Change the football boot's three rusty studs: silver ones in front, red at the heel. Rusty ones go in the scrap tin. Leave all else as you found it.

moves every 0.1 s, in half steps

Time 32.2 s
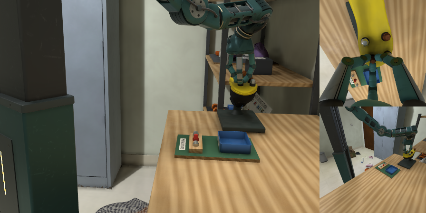C514 R571550541510599507574498433011t500486652i512507653m488507651e519492493

R502498498490406494500
R500498500492426494500
R500498498496458496500
hold
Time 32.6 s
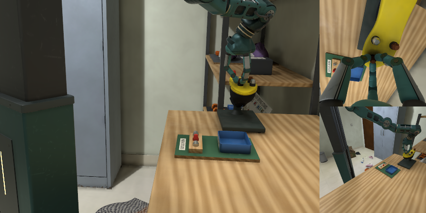C514 R571550541509599508595493470011t500486652i513507653m488507651e527477499

hold
R500498498498502500500t500509496i487492492m509495495
R500498498498504500500t500504498i494496497m504498498
R500498498500504500500t500499500i501500500m499500500
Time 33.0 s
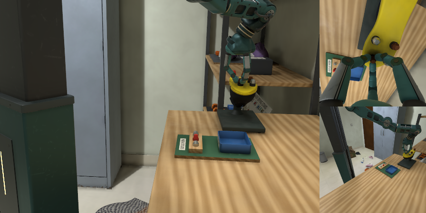C514 R571550541509599507595493469012t500486652i513508653m488507652e527476500

R500496498502510500500
R502496498504540502500t500498500i501501500m498501500
R500496500506572504500t500498500i501501500m498501500
R500498500508594506500t500497500i503502500m497502500
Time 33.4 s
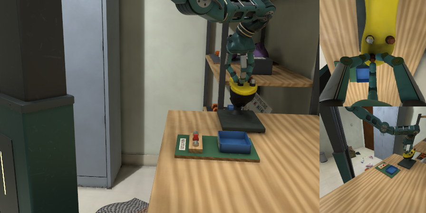C514 R572549541510599506579496439017t500483653i515509653m486508652e523485496

R500500500510604506500t500497499i503502499m498501500
R500500500512612506500
R498500500512616508500
R498500500512616508500
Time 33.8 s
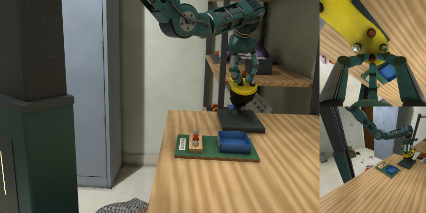C514 R572549541509599506511505401022t500480652i517510652m484509652e512501489

R498500500512614508500m499501500
R498502502512614506500m499501501
R498504502512616506500
R498502502510592504500
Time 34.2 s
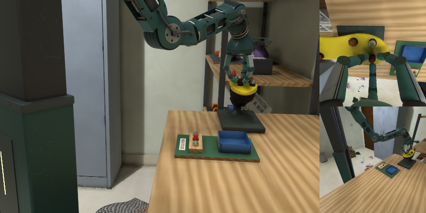C514 R572549541510599507437512423023t500480652i518510652m483510652e502509488

R500500502506548502500
hold
hold
hold
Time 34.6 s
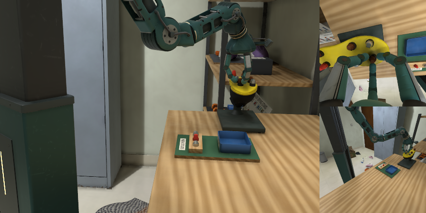C514 R572549541510599507428512432023t500480652i518510652m483510653e500510489

R498502500t500504501i496498500m505497500
R498502500498498500500
R498502500498496500500t500504500i496497500
R500502500498488500500t500506500i495497500
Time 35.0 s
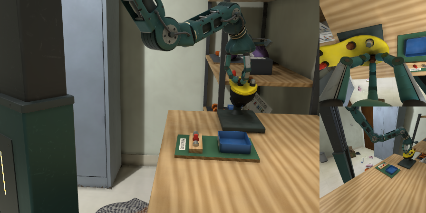C514 R571550541510599507430512430015t500483653i514508653m487508653e500510489

R500502500496452498500t500501500m500500499
R500502498492414496500t500501499i499500499m502499499
R500502498490390494500t500505497i494497497m507496497
R500500500488384492500t500511495i490494494m512493494
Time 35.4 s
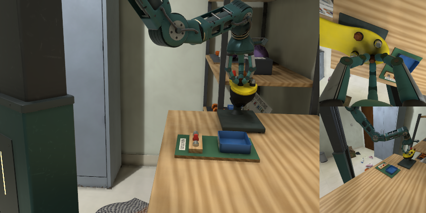C514 R571550541509599506482508402013t500484653i512507652m488507652e505507488

R500498500488384492500t500513494i487492492m514492492
R502498500490384492500
R502498500490384494500i487492492m512493493
R500498500490386494500
